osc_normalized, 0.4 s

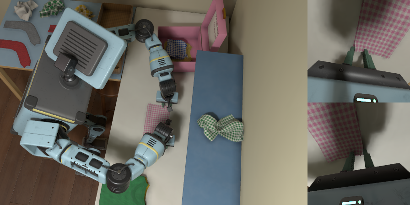R 540 -108 802, 0 0 -100, 100 3 0, 27. L 534 126 801, 1 0 -100, -100 -2 -1, 27. Base. Camera 578 -639 2399, -7 43 -90, 99 13 -1

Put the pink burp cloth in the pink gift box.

[0.045, 0.006, -0.006, 0.000, 0.000, 0.000, 0.41, 0.045, 0.002, -0.003, 0.000, 0.000, 0.000, 0.40, 0.000, 0.000, 0.000]
